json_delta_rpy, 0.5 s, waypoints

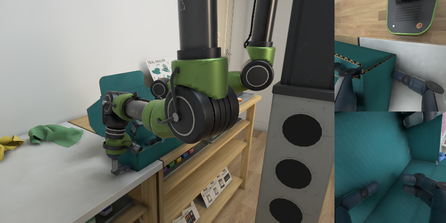R 436 -11 24, 32 60 -73, 34 65 68, 42, tips 0 -30 129, 12 29 131, -12 29 131. L 353 115 7, -1 -44 -90, 2 90 -44, 5, tips 0 10 127, 12 -12 131, -12 -12 131. Base. Camera -161 576 436, 58 -75 -32, -79 -61 -1

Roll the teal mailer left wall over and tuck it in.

{"right": {"position": {"x": -2.7, "y": -2.4, "z": -11.2}, "rotation": {"roll": 0.8, "pitch": -0.1, "yaw": 0.1}, "grip": 0.47, "thumb": {"thumb_x": 0.0, "thumb_y": -25.0, "thumb_z": 4.2}, "index": {"index_x": 0.0, "index_y": 0.4, "index_z": 0.0}, "middle": {"middle_x": 0.0, "middle_y": -0.2, "middle_z": -0.1}}, "left": {"position": {"x": -0.6, "y": 0.3, "z": -15.8}, "rotation": {"roll": -0.3, "pitch": 0.0, "yaw": 0.0}, "grip": 0.00, "thumb": {"thumb_x": 0.0, "thumb_y": -8.6, "thumb_z": -5.1}, "index": {"index_x": 0.0, "index_y": 9.9, "index_z": -6.1}, "middle": {"middle_x": 0.0, "middle_y": 9.9, "middle_z": -6.1}}, "base": {"forward": -0.1, "left": 0.1, "turn_left": 0.0}}
